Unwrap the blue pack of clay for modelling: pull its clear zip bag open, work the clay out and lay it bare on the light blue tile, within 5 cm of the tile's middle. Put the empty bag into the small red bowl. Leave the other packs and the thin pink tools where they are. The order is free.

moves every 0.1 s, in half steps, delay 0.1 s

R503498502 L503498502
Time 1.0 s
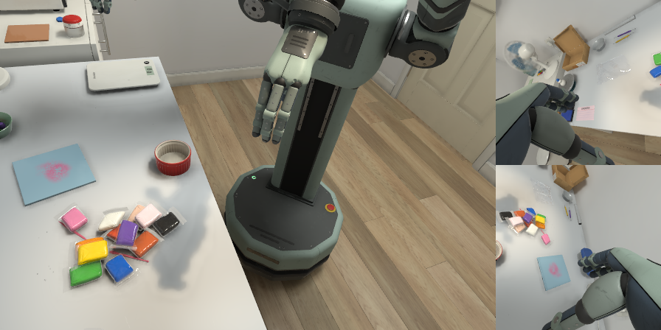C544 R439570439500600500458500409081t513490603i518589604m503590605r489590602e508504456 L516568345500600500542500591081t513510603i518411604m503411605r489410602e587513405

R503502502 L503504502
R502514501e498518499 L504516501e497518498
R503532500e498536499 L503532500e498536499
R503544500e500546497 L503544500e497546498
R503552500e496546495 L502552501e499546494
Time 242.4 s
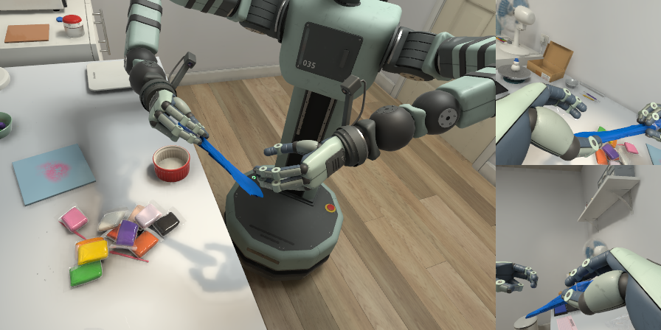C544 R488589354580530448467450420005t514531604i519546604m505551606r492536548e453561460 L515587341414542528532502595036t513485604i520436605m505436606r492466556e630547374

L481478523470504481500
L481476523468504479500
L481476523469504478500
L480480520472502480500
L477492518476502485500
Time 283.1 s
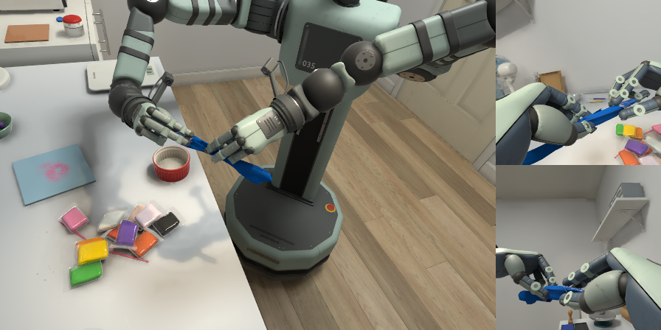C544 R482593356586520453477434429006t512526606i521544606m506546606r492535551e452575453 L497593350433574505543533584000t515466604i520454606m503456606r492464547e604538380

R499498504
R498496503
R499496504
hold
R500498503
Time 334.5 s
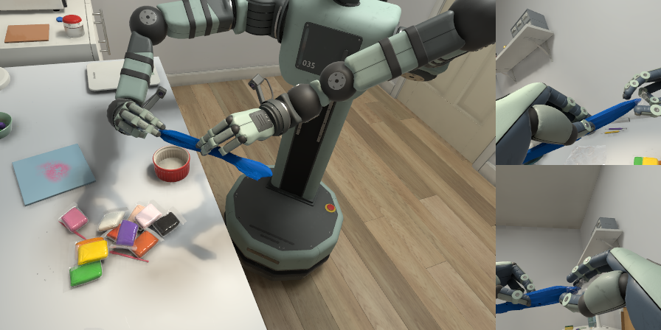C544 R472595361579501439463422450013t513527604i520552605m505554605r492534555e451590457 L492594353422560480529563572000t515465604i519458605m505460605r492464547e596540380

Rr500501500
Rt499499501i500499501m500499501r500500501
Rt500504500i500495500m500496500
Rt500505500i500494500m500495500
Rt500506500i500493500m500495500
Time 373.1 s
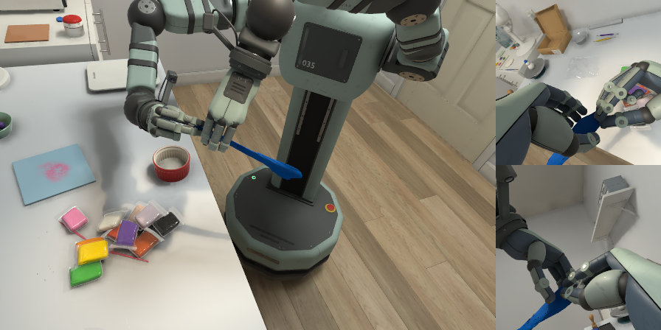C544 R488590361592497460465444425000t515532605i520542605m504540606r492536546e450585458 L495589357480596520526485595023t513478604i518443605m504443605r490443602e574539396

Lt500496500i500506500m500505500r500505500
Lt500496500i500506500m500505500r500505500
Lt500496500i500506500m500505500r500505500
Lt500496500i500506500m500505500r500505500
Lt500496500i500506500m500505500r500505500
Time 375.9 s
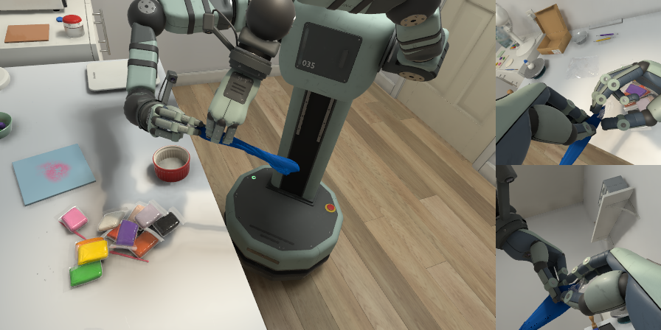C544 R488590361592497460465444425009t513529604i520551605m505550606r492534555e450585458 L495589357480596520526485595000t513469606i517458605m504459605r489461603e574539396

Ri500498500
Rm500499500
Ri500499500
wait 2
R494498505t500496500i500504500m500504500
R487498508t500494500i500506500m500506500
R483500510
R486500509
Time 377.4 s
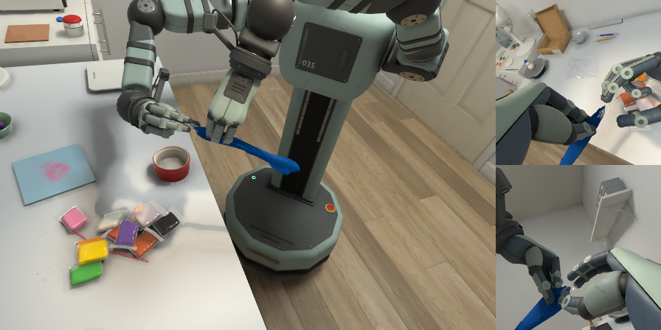C544 R483590362592497460465444425020t513523604i520556605m505556605r492534555e449585460 L495589357480596520526485595000t513469606i517458605m504459605r489461603e574539396

R504496498530496502500
R504494498535496503500
R504496498535496503500
R505496496536496501500
R505496496536496501500
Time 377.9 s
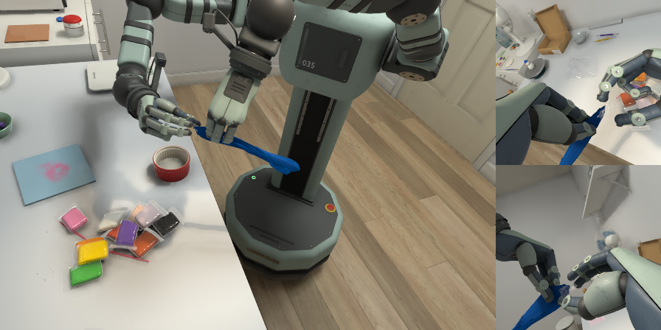C544 R484590361593508464468469410020t513523604i520556605m505556605r492534555e448575465 L495589357480596520526485595000t513469606i517458605m504459605r489461603e574539396

R504498498536496504500
R502496497535496503500
R502496497535496503500
R504496495535496503500
R505498496536496501500
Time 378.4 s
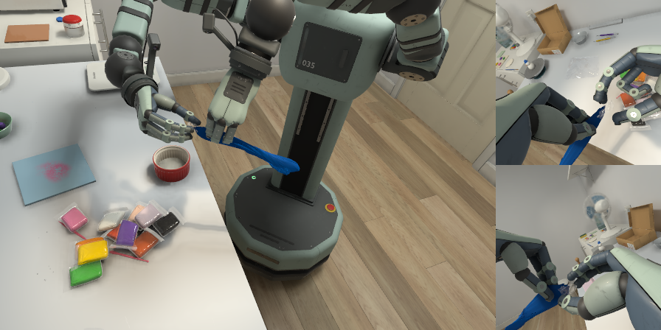C544 R484590360594520472472499404020t513523604i520556605m505556605r492534555e450565467 L495589357480596520526485595000t513469606i517458605m504459605r489461603e574539396

R505498496533496502500
R503498500520498502500
hold
hold
hold
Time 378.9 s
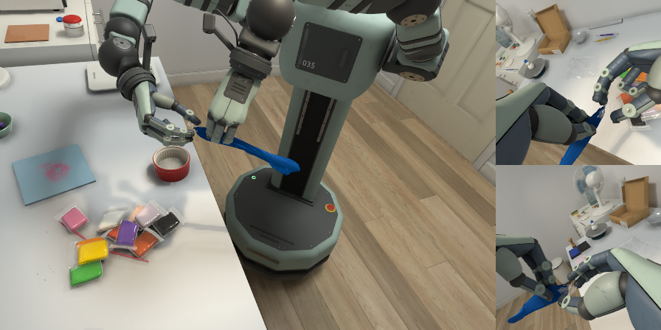C544 R484590360594524478474514405020t513523604i520556605m505556605r492534555e451561465 L495589357480596520526485595000t513469606i517458605m504459605r489461603e574539396

R503496502
R505494504e497508500
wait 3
Rt500502500i500498500m500498500
Rt500505500i500495500m500495500
Ri500495500
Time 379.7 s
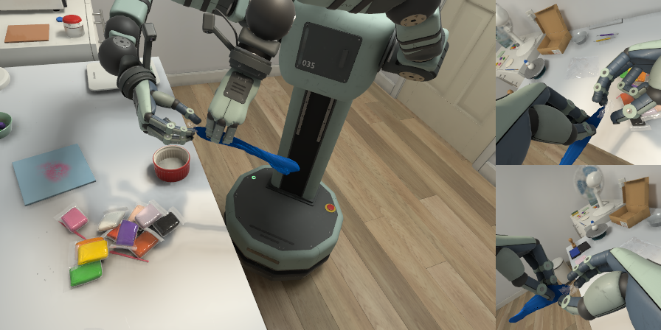C544 R484590360594524478474514405018t513524604i520555605m505555605r492534555e451562466 L495589357480596520526485595000t513469606i517458605m504459605r489461603e574539396

Rt500505500i500494500m500495500
Rt500504500i500494500m500495500
Rt500504500i500494500m500495500
Rt500504500i500494500m500495500
Rt500504500i500494499m500495500
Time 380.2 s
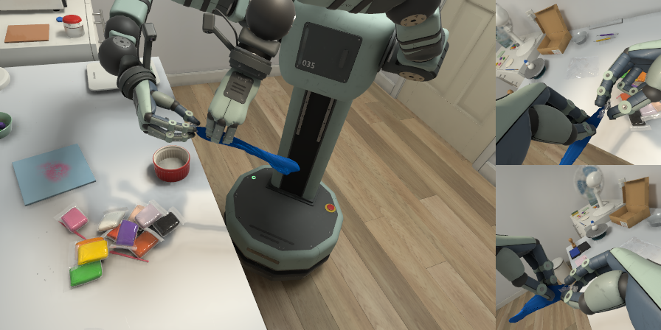C544 R484590360594524478474514405003t513531604i520546606m505547605r492534555e451562466 L495589357480596520526485595000t513469606i517458605m504459605r489461603e574539396

Rt500505500i500493499m500495500
Rt500505500m500495500
Rt500506500i499496499m500495500
Rt500508499m500495499
Rt500508498i498497499m500496498
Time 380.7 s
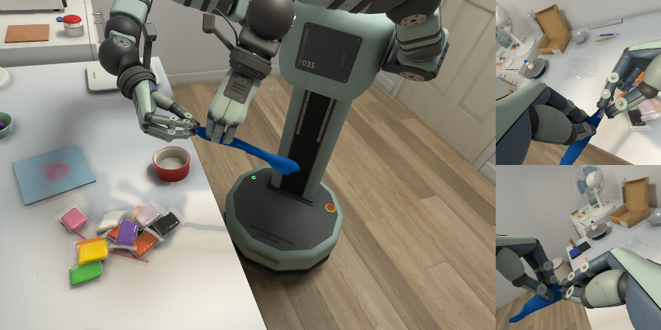C544 R484590360594524478474514405000t513533606i521542605m505542607r492534555e451562466 L495589357480596520526485595000t513469606i517458605m504459605r489461603e574539396

Rt501514496i497494498m499493496r500500499
Rt501521493i496490496m498489494r500500497
Rt502522492
hold
Rr500500498
Rr500500498
Rr500500498
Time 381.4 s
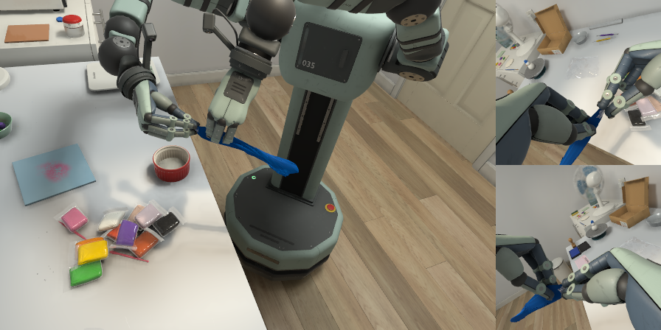C544 R484590360594524478474514405000t513533606i521542606m507542607r492534551e451562466 L495589357480596520526485595000t513469606i517458605m504459605r489461603e574539396

Rr500500498
Rr500500498
Rr500500498
Rr500501498
hold
R503498502500502500500
R503496507498512503500r499501499
R502494511496524505500
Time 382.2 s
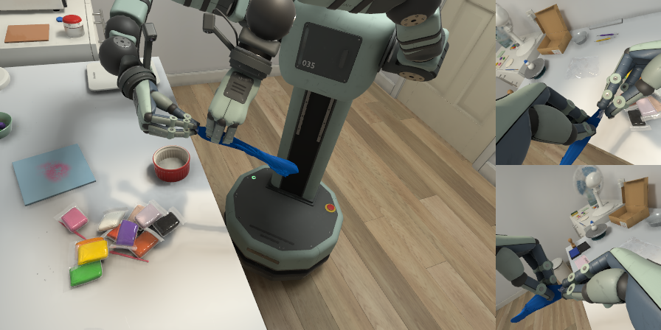C544 R484590361593525474470514406000t513533606i521542606m507542607r492535547e451561468 L495589357480596520526485595000t513469606i517458605m504459605r489461603e574539396

R502494514494530505500
R504494515493530507500
R505498514494530508500
R505496514495528506500
R505498511495516504500
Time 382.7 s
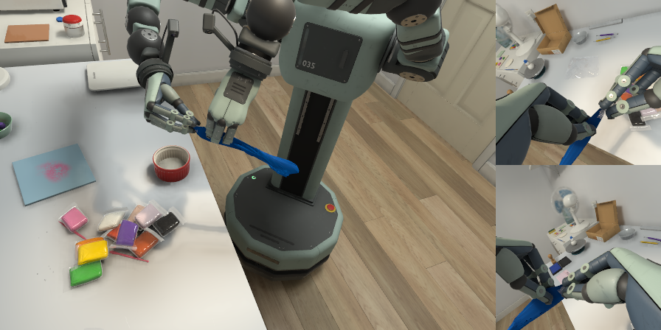C544 R484589362580528447444506418000t513535606i522544606m508544608r491536547e450560476 L495589357480596520526485595000t513469606i517458605m504459605r489461603e574539396

L503498502500500500500
R503498510500500500500t501520493i495488495
hold
hold
R505496511496512502500
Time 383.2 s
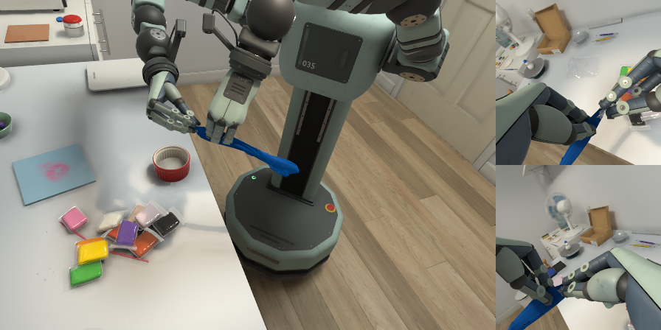C544 R484589362580528447443506418000t514536606i522545606m508545608r491536547e450560477 L495589357480596521526485595000t513469606i517458605m504459605r489461603e574539396

R505496514494526505500
R507496517494530505500
R507496517494530505500
R509496519494530505500m496484492
R509496519493528507500
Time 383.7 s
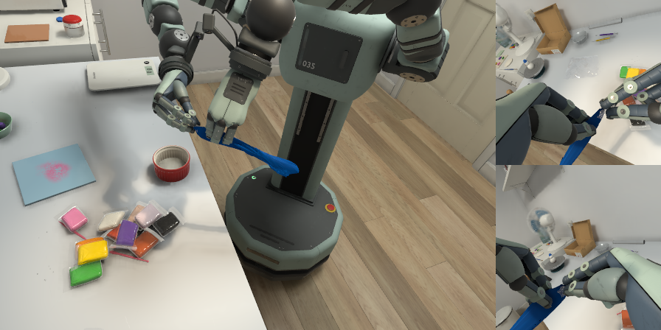C544 R485589363562528427424499435000t513538605i523547607m508548609r491536547e450559478 L495589357480596521526485595000t513469606i517459605m504459605r489461603e574539396

R507496517496518505500
R504498515499506502500
hold
hold
Rt501512495
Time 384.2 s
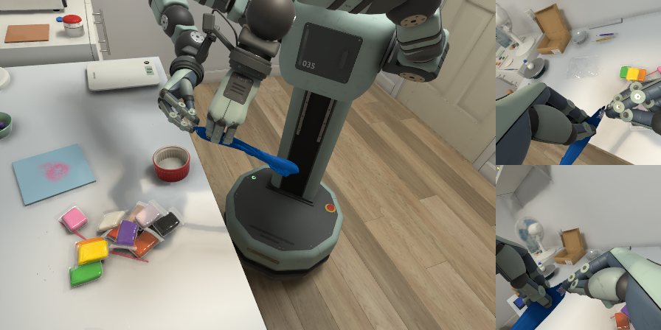C544 R485590364556528422419496441000t512543604i520540605m506550610r491536547e450558478 L495589357480596521526485595000t513469606i517458605m504459605r489461603e574539396

R501494508
R500492510
R499492512
hold
hold
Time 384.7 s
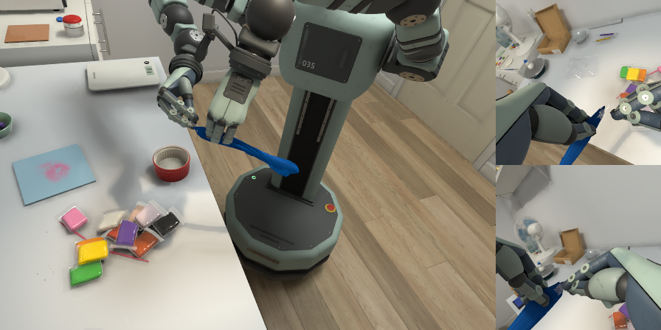C544 R485589366555528422419496441000t511542604i520539604m506544608r491536547e450558479 L495589357480596520526485595000t513469606i517458605m504459605r489460603e574539396

hold
hold
hold
Rt501495501i500503501m499498497r501499503
R503500500r501498505
Rr501498506
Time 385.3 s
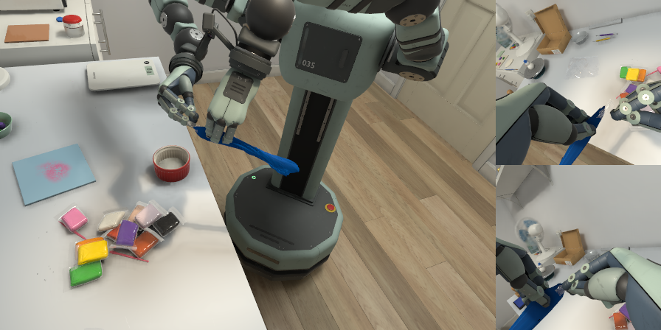C544 R485589365556528422419496441000t512542604i520541605m505545608r492535549e450558479 L495589357480596520526485595000t513469606i517458605m504459605r489461603e574539396

Rt501496500r500499505
R503498500i501500500
Rt502497500
Rt502498500i501500500m499496498
Rt501499500r500500499
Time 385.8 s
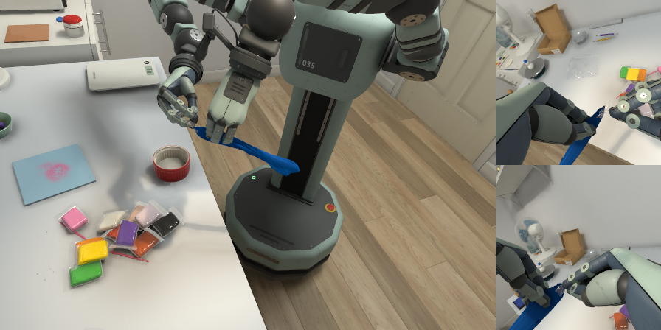C544 R485589365556528422419496441000t512541602i521540605m505545607r492534554e450558478 L495589357480596521526485595000t513469606i517458605m504459605r489461603e574539396

Rr500500498
R502498504
R501498506r500501498
hold
R500496503
Rt501499500
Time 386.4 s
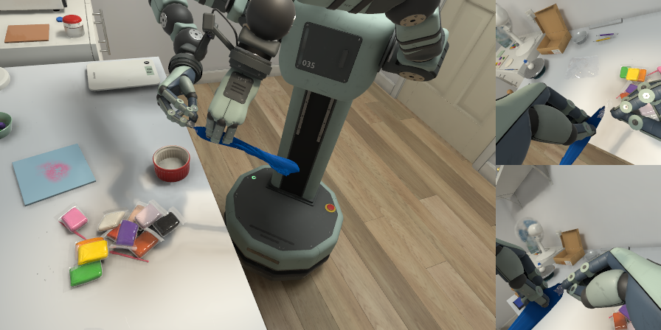C544 R484589366556528422419496441000t512541602i521540605m504544607r492535551e450558479 L495589357480596520526485595000t513469606i517458605m504459605r489461603e574539396

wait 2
R503498502
Ri501501500
Rt501497501i502504502m500498499
Rt500484504i503516504m500506502r500498506
Rt499470504i502534503m500524503r499500527
Rt499456500i499539499m499540501r498522547
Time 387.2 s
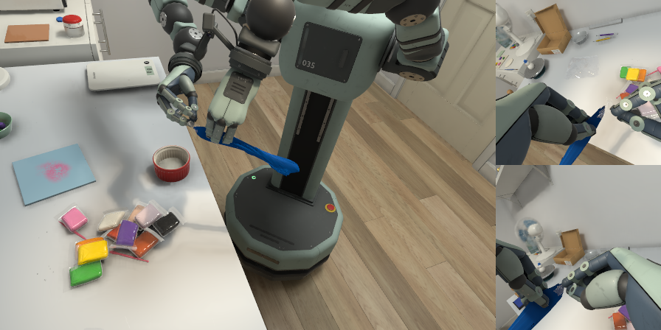C544 R484589366556528422419496441003t512533604i523550607m504547607r492533555e450558479 L495589357480596521526485595000t513469606i517458605m504459605r489461603e574539396

Rt501465498i497529497m499539497r498555543
Rt501477497i497517497r499554524
Rt501488497i497513496
Rt500494499r500513498
Ri498506498r500505499
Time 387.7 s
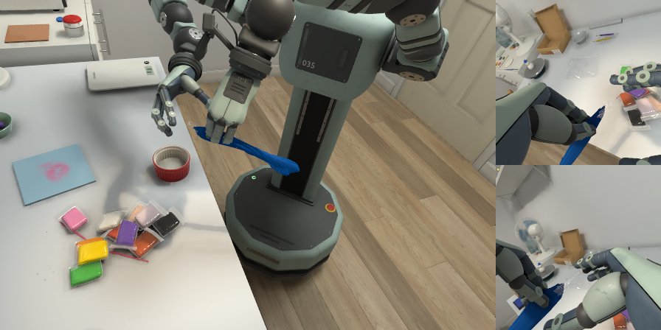C544 R484589366556528422419496441081t512491603i520584606m503590606r490587603e450558479 L495589357480596521526485595000t513469606i517458605m504459605r489461603e574539396

R503498500500498500500t500508502i499500500m500497500r500500499
R501498496504488498500t500513502i499496500m500494500r500495500
R500498490505478496500t501515501i499492500m500491500r500491500
R497498488505472494500t500511500i500492500m500490500r500489500
R497500488505472494500t500509500i500494499m500489500r500489500
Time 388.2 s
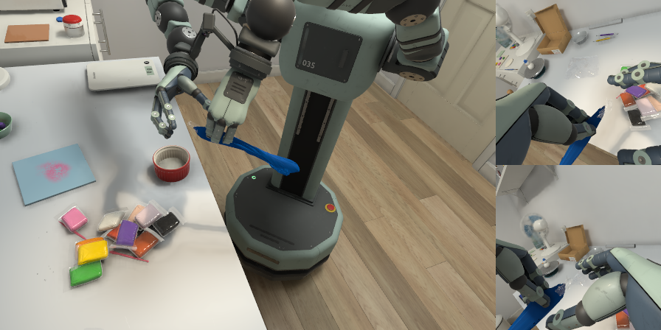C544 R484589364567528431428500431063t513504605i517578606m503581606r490580602e450559480 L495589357480596520526485595000t513469606i517458605m504459605r489461603e574539396

R498498489506472495500t500509500i500494499m500489500r500489500
R501496488506472495500t500510500i500492500m500489500r500489500
R501498488506472495500t500511500i500490500m500489500r500489500
R500500490506474495500t500510500i500490500m500489500r500489500
R501498496502484497500t500509500i500489500m500488500r500489500
